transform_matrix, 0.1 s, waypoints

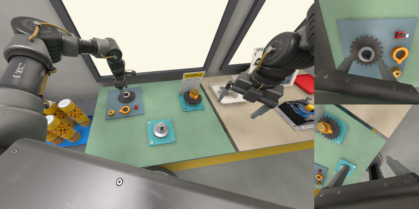R 420 -221 1106, 0 0 -100, -42 -91 0, 110. L 585 348 898, 0 0 -100, -99 -15 0, 70. Camera 122 16 1437, 59 13 -80, 22 -98 0
right matrix: 0.906 -0.422 -0.002 0.420 -0.422 -0.906 0.003 -0.221 -0.003 -0.002 -1.000 1.106; gripper: 0.110
left matrix: 0.147 -0.989 -0.003 0.585 -0.989 -0.147 0.003 0.348 -0.004 0.003 -1.000 0.898; gripper: 0.070

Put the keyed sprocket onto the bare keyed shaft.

right matrix: 0.908 -0.418 -0.001 0.420 -0.418 -0.908 0.002 -0.221 -0.002 -0.001 -1.000 1.106
left matrix: 0.148 -0.989 -0.004 0.584 -0.989 -0.148 0.003 0.348 -0.004 0.003 -1.000 0.878
